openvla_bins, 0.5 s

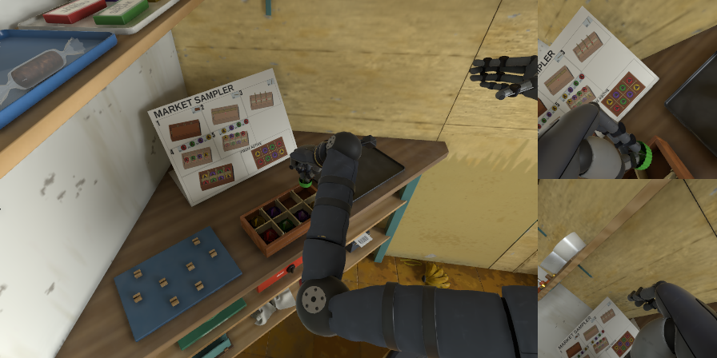R 418 -189 556, -97 7 25, 13 -70 70, 96, tips 15 -12 123, 21 106 124, 4 106 125, -13 107 122, -28 104 102. L 106 -9 832, -10 67 74, 45 69 -57, 0, tips 15 -39 124, 24 -51 126, 7 -52 125, -10 -41 61, -21 -40 55. Camera 693, -3 -71 -71

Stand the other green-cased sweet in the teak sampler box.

128 128 128 128 128 128 255 128 128 128 128 128 128 128 128 128 128 128 128 128 128 128 96 158 117 129 103 106 0 128 128 128 128 128 128 128 128 128 128 128 128 128 128 128
